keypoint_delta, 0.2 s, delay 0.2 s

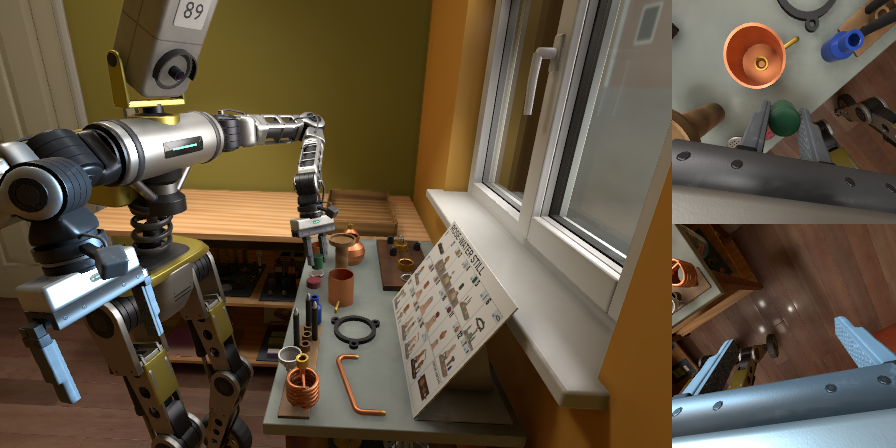R -261 317 368, 19 98 -7, -34 0 -94, 110. L -42 463 931, 15 96 -22, -84 0 -54, 30. Base. Camera 579, 1 36 93, 100 -2 0

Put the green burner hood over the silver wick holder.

R500500500 L511402520519499507495499506 B500500500
